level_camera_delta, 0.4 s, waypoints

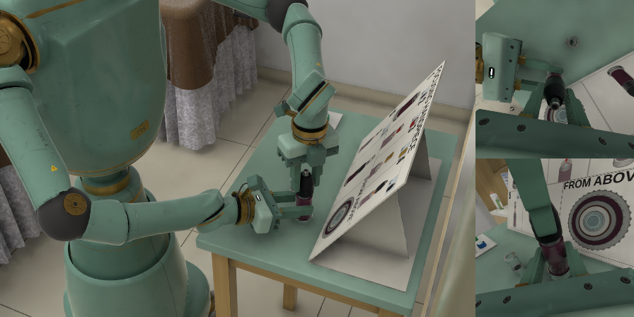R 117 877 910, 93 21 30, 31 0 -95, 34. L 120 817 910, 0 100 0, 93 0 36, 34. Base. Camera 922, -1 64 77, 100 2 0

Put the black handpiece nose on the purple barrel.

R500501500500500500490 L500504499500500500491
